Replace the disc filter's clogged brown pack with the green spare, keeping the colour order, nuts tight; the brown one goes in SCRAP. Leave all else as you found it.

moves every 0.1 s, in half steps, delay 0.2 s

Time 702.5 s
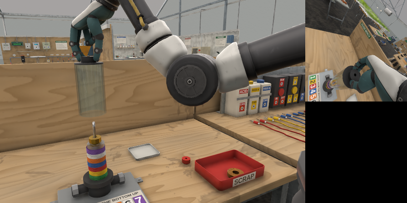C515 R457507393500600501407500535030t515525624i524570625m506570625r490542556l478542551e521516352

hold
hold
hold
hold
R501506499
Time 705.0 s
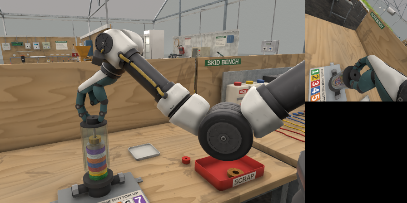C515 R457548393500600500406500534030t515525624i524570625m506570625r490542556l478542551e535540346

R501524499t504527491r500501500
R501514499t503521494i498489497m499490497
R501504496t501507498i499496499m500497499
Rt499499500i500501500m500501500r500499500
Rt499497500i500503500m501503500
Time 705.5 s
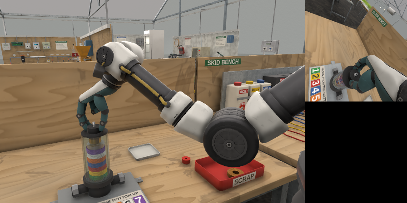C515 R457554393500600500406500534030t516525624i524570625m506570625r490543556l478542551e537542345

R501498499t499496500i500505500m500505500
Rt499487500i500512500m500513500r500499504l500498504
Rt499490500i500509500m500510500l500499503
Ri500504500m500505500r500499507l501498505
Rt500499500
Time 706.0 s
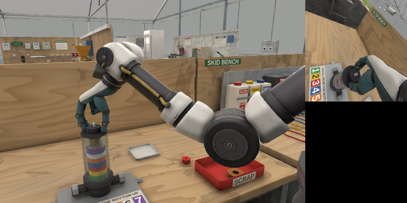C515 R457555393500600500406500534050t515515624i524580626m506580625r490541558l478540553e537542345

Rr500500504l500500502
Rr500500502l500500502
Rr500500502
Rl501499502
Rl500500502
hold
R500494497t500501500l500500501
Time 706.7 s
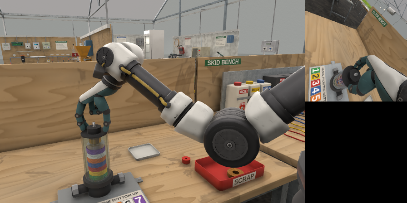C515 R457554393500600500406500534055t515512624i524582625m506582625r490540566l478539559e537542345

R500482497t501508500i499496500m500496500r500500499l501500500
R503470497t500503500i500497500m500497500r500500501
R510456501t501510499i500495499m500495499r500500499l500500499
R520450506501498499500t500498500i500499500m500499500r500500501l500500501
R541460519501494499500i500501500
R565480531500490500500
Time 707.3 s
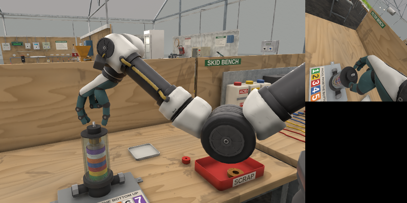C515 R459547394500600500406500534043t516519624i524577625m506578625r490540566l479539559e536540347

R585506543500488500500
R593522549500486500500r500500499l500500499
R594534550500482500500
R593540549500478500500
R589544544499476501500
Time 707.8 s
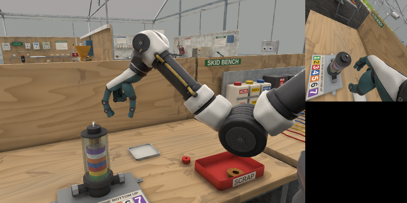C515 R477548404500600501403500524049t515515624i524579625m506578625r490540566l479539560e550545360

R589550542499472501500
R587554543500472500500
R585556543500472500500
R583560541499472499500
R580562541499472499500
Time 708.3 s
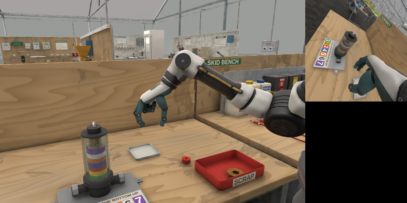C515 R503564418500600501400500497049t515515624i524579625m506578625r490540566l479539559e593540382

R578568541500474500500
R575572539499476501500
R571574534499478501500
R563576533500482500500
R548574523501486499500
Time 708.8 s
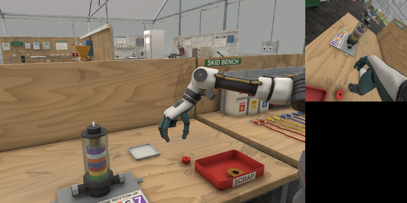C515 R523583429500600500403500474049t515515624i524579625m506578625r490540566l479539559e608530388

R532564513501488499500
R517546506
R506528503500496500500
R501512499
hold
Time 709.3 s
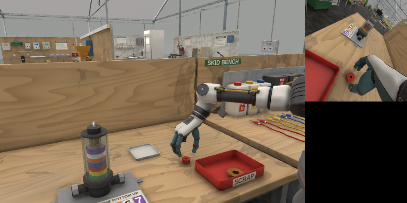C515 R531598434500600500406500466049t515515624i524579625m506578625r490540566l479539559e605534386

hold
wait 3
R499496499
hold
hold
hold
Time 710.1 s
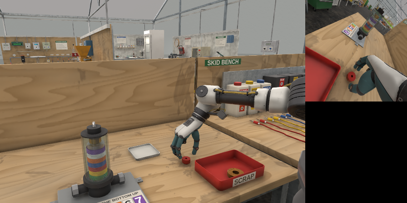C515 R531599434500600500406500466049t515515624i524579625m506578625r490540566l479539559e604535386

R499504496
R499512496
R497518497
R499520499t500505500i500495500m500496500
R500518497i500498500m500498500
R501512499t500504500i500496500m500497500
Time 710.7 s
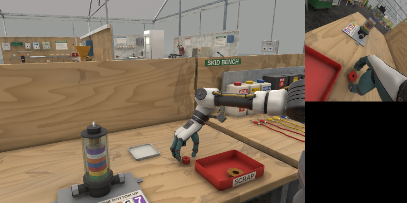C515 R530602434500600500406500466049t515515624i524579625m506578625r490540566l479539559e602536385

R500504497t500505499m500497499
Rt500499500i500499500m500499500
Rt500499500
Rt500504500i500494500m500495500
Rt500511500i500488500m500488500
Rt500511500i500489500
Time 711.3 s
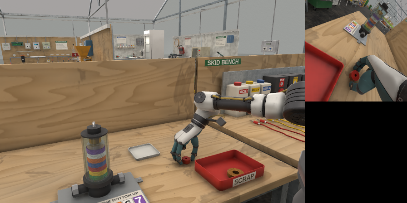C515 R531605434500600500406500466040t515519624i524575625m506574625r490540566l479539559e600538384

Rt500503499i500499499m500499499
Rt501510497i499499498m500499498r500501498l500501498
Rt501517495i499496498m500496497r500500497l501500497
Rt501515496i499493499m500494498r500500497l501501497
Rt501514496i499491498m499492497r500500497l501501498
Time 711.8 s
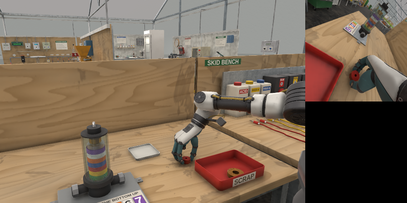C515 R531605434500600500406500466027t515526624i524568625m506568625r490541565l478540558e601538384

Rm499491497r500500497l500500498
Rt501514497r500500497l500500498
Rr500500497l500500498
R500494497
R500484497t501516496m500493498r500501497l500501498
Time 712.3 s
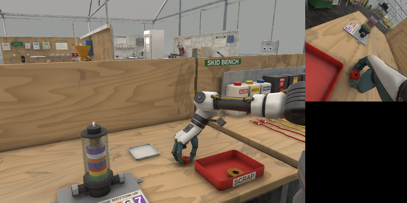C515 R531605434500600500406500466026t515527624i524567625m506567625r490540560l479540555e601538384

R499468499
R492442494
R480420486r499501499l500501499
R462408476500498500500
R446406469
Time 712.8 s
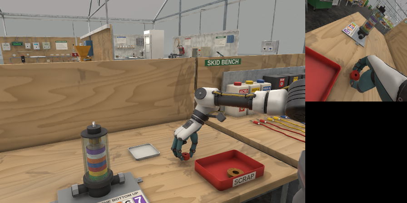C515 R530599433500600500406500466026t515527624i524567625m506568625r490541557l478541552e603535385

R435410463500498500500r500502499
R430416460500496500500
R425420459
R424422457500496500500
R424426457500496500500
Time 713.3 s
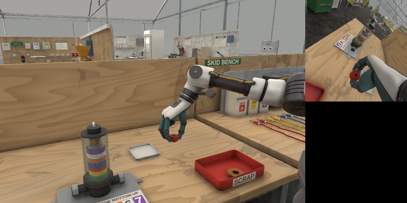C515 R516576425500600500407500464026t515527624i524567625m506568625r490543556l478542551e600533388

R421428454500494500500
R420430453500494500500
R417434453500494500500
R417438453500494500500
R415440451
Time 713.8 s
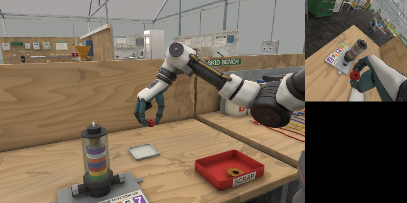C515 R493556413500600500409500460026t515527624i524567625m506568625r490543556l478542551e570538381

R413444449500496500500
R413450449500496500500
R413460449501496501500
R420474453501496501500
R435494460
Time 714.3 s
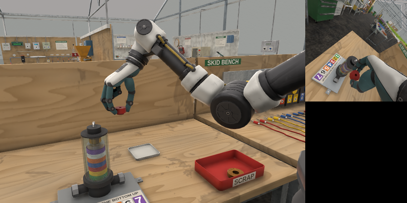C515 R472543402500600500410500456026t515527624i524567625m506568625r490543556l478542551e546533372

R455512471
R476522484500498500500
R490520493
R499510496501500501500
hold
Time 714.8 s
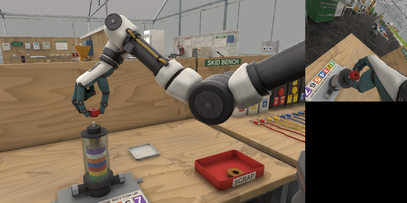C515 R457544393500600500411500454026t515527624i524567625m506568625r490543556l478542551e533528362

hold
hold
hold
R501500499
R503504497
R503506497
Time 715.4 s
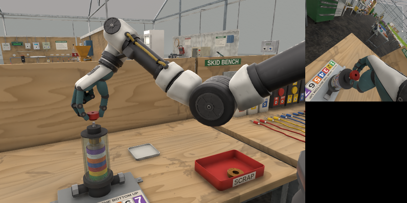C515 R457545393500600500411500454026t515527624i524567625m506568625r490543556l478542551e534528362

R503506497
R501506496
R501506496
R501506496
R501506499
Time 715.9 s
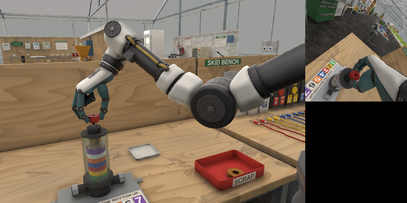C515 R457547393500600500411500454026t515527624i524567625m506568625r490543556l478542551e534529362

R501504499
hold
Rt500515495i498492498m501492497
hold
hold
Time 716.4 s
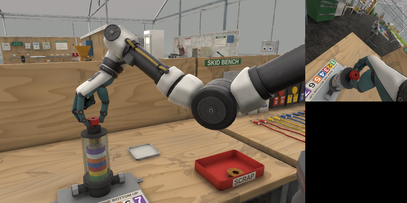C515 R457549393500600500411500454026t515527624i524568625m506568625r490543556l478542551e535530362

R501496499500514500500t500517495i499491498m500491497
R501494499500534500500t500520494i499489497m499490496
R501496496500560500500t501520494m499489496
R500496497500582500500
R500496497500598500500
R501496496501604499500
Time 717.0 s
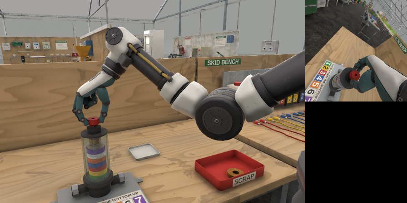C515 R457549393500600500401500484025t514527624i524567625m506568625r490543556l478542551e536535358

R501496496501610499500
R500496497501610499500t502518495i498491498m500490497
R500496497501610499500
R500496497501612499500
R500496497501612499500t502517495m500491497
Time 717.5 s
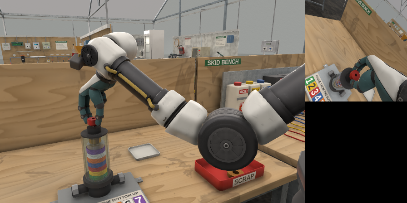C515 R457549393500600499430500572025t514527624i524567625m506568625r490543556l478542551e533540339

R500496497501610499500t502516496i498492498
R500496497501604499500t502515496m500492497
R500496497500594500500t502511497i499495499m500494498
R500496497500572500500t501504499i500498499m500498499
R500496497500544500500t500499500i500501500m500501500
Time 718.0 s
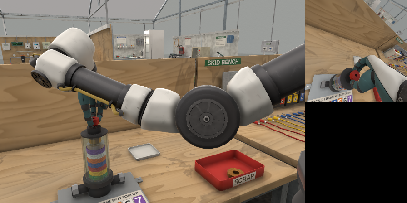C515 R456549393500600500528500596026t514527624i524567625m507568625r490543556l478542551e519523335

R501496496500508500500t500497500i500503500m500503500
R501496496499476501500t501495500i500505500m500504500
R501496496499442501500t501493500i500507500m500506500r500498504l501498503
R503496497500416500500t501495500i500505500m500504500r500499503l500499503
R506498497501400501500i500502500r500498507l500498505
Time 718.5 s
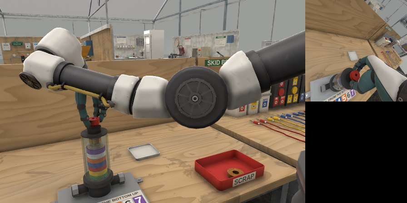C515 R456549392500600499526501597037t514521624i524573625m507573625r490543557l478541552e519523335

R504498499501394501500r500499504l500499503
R503496500501390499500r500500504
R501496499501386499500r500500502l501500502
R501496499501384501500r500500502
R501496499500384500500r500500502
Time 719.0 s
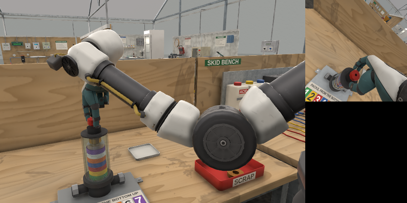C515 R457549393501600500436500577042t515518624i524575625m507575625r490541563l478539557e531539336

R501496499500386500500r500500502l500500502
R501496499500384500500r500499501
R503496497499384499500r500499501
R501496499499388499500t500504500i500496500m500495500
R501496499497394500500
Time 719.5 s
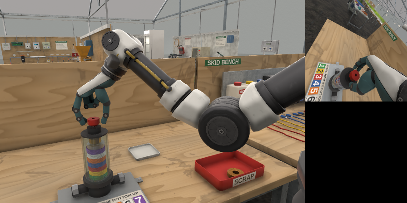C515 R457549393500600501401501483042t515518624i524575625m507575625r490540566l478539560e536536356

R501496499497402500500i500495500m500495500
R503494497500424500500t500503500i500495500m500495500
R503494497500450500500i500496500
R503496497500484500500t500503500i500497500
R503496497500518500500t500503500i500501500m499500500
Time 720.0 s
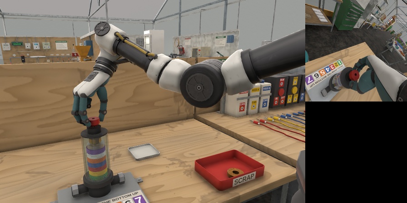C515 R456549393500600500441500420030t515523624i524569625m507568625r490540566l478539560e528516365

R506496497500548500500t500503501
R504496496500570500500t501507499i499495499m500495499r500500499l501500499
R501498496500588500500t502515496i499490498m500490497r500500497l501500497
R501498496500602500500t502518494i498488497m500488495
R501498496500612500500t502519494i498489497m500487495r500500497l500500497
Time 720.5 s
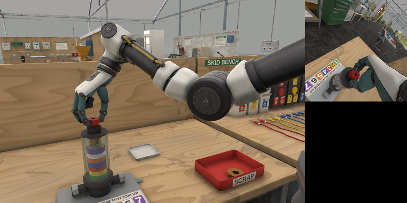C515 R457549393500600500411500454026t515526624i524568625m506567626r490540565l479539558e534530361

R501496496500614500500t502518495m500488496r500500497
R501496496500616500500t502517496i499490498m499489497r500500497l500500498
R500496494501616499500t502516496i499491498m499490497r500500497l501501498
R500498494501614499500t502515496i499492498m499491497r500500497l501501498
R499498496501616499500t502512497i499493498m500492497l500501498
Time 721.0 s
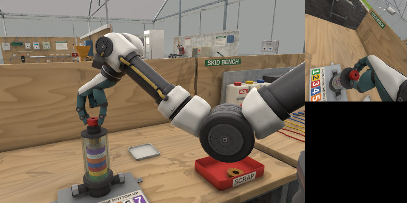C515 R457549393500600499410500543025t515526624i524567625m506566626r490540561l479540555e535540346

R499498496501612499500t502510498i499495499m500494498r500501498l500500498
R499496496500610497500t501508498i499496499l500501498
R499496496500606497500t501508498m500495498r500501499
R499498496501602499500t501507498r499501499
R499496496501588499500t501504499i500498499m500497499r500501500
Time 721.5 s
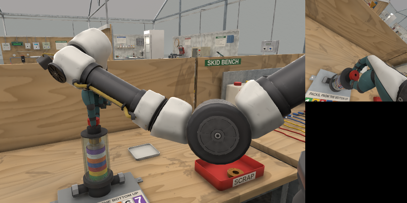C515 R457549393500600500499500600027t514525624i524566625m506566626r490541557l479541551e523530333

R499496496500564500500t501501500i500501500m500499500r500500501l500499500
R500496497t501498500i500502500m500502500
R501496496499496499500t501496500i500504500m500503500r500499500
R503498494499462499500t501492500i500508500m500508499r500499501l500500502
R503498494500430500500t500495500r500498503l501498503
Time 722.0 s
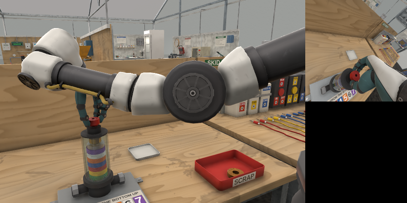C515 R456549393500600501544500590030t514524624i524568625m506569626r490541558l478541551e517518336

R503496497500408500500t500498500r500500506l501499505
R504496499500398500500m500501500l500499503
R503496500500392500500r500501503l500500502
R503496500501388499500r500500502l500500502
R503496500503386500500r500500502
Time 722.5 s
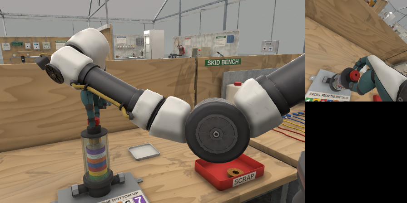C515 R457549392500600499474501596042t515518624i524575625m506576625r490540563l479539556e525533333

R503496497501384501500l500500502
R501496499500386500500l500500502
R501496499500386500500
R501496499499384499500
R501496499499386499500
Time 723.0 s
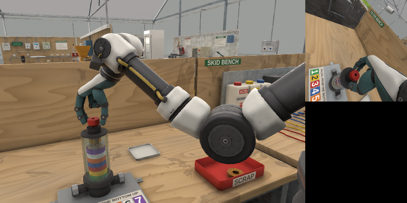C515 R457549393500600501404500526042t515518624i524575625m506576625r490540566l478539559e535540345

R501496499497390500500t500504500i500495500m500495500
R500496497497398500500
R501494499497410500500t500504500i500495500m500495500
R503494497500434500500t500503500i500496500m500495500
R503494497500456500500t500503500i500496500m500496500
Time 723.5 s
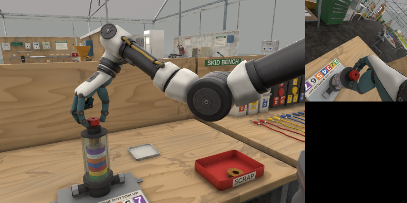C515 R456549393500600500424500435034t515522624i524571625m506571625r490540566l478539560e533526363

R503496494500480500500t500503500i499500500
R504496496500494500500t500503500m500501500
Rt501506499i499496499m500497499
Rt502516496i499490498m500491497r500500498l501500497
R503496497500504500500t503524492i499485496m500485494r500500497
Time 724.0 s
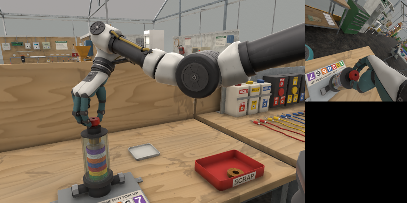C515 R457549393500600500445500417029t515526624i523570625m506569625r490540566l478539560e527514366

R503496497500518500500t503524492i499485496
R503496497500538500500r500500497l501500497
R503496497500560500500t502522493m499487495
R503496497500578500500t502513496i498492498m499491497r499500497l500500498
R503496497501594499500t502511497i498493498r499500497l500500498
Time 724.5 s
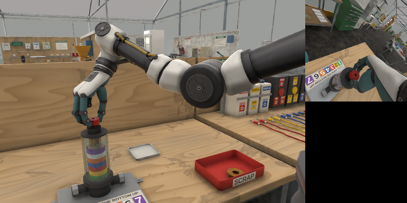C515 R457549393500600500426500433025t514527624i525567625m506567625r491540561l480539555e532523364

R501496496501606499500t503511497i498492498l500500498
R501496496501614501500t503513497r500501497l500501498
R501496496501614501500t503515496i498490498m500491497
R501496496500616500500t503516496l500501499
R500496494501616499500r500501499l500501499
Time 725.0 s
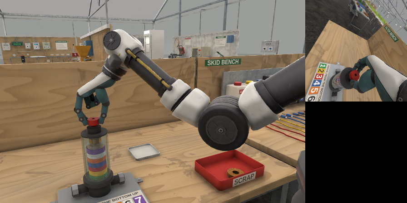C515 R457549393500600500402500521025t515527624i524568625m506567625r490541557l479540552e536540349

R500496494501616499500t503515496
R500496494501614499500
R499496496501614499500t503513497i498491498m500492498r500502499l500501499
R499496496500610497500t502512497i498492498m500493498
R497496494500604497500
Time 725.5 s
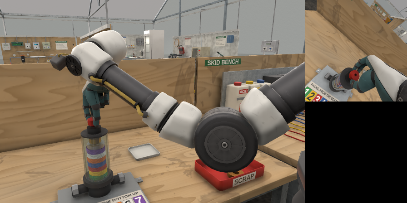C515 R457549393499600500469500595025t515526624i524568626m506566625r490542556l478541551e527536333

R497496494501596499500t502511497i499494498m501495498
R499496496501576499500t502505499i500497499m500497499
R499496496500554500500t501500500i500501500m499500500
R499496496499520499500t501497500i500503500m500502500
R499496496499486499500t501496500i500505500m500504500
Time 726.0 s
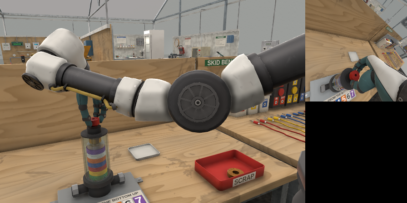C515 R457549393499600501543500590027t513525624i524568625m505567625r490543556l478542550e517519336

R501498496500450500500t501493500i500507500m501508499r500498503l500499503
R504496496500422500500t501495500i500505500m501507499r500497504
R506496497500404500500i500502500m501504500r500498506l501498506
R504496499500394500500l501499503
R503496500501392499500m500499500r500500502
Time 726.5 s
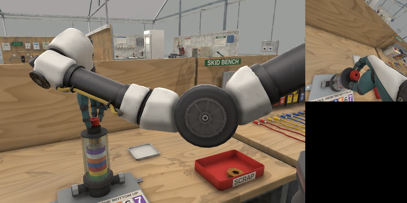C515 R456549392500600499496501600042t515519624i524575625m506576625r490540560l478540554e524531333

R501496499503388500500m500499500r500500502l500500502
R501496499501386501500
R503496497500384500500r500500502
R501496499500386500500r500500502l500500502
R501496499500384500500r500500502
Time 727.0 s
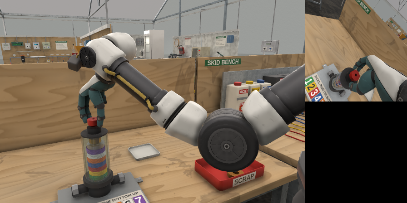C515 R457549393500600500419500558042t515518624i524575625m506575625r490540563l478540558e532540338

R501496499500386500500
R501496499499386499500i500499500m500499500l501499501
R501496499499392499500t500504500i500495500m500495500
R501494499497398500500
R501494499497418500500i500495500m500495500
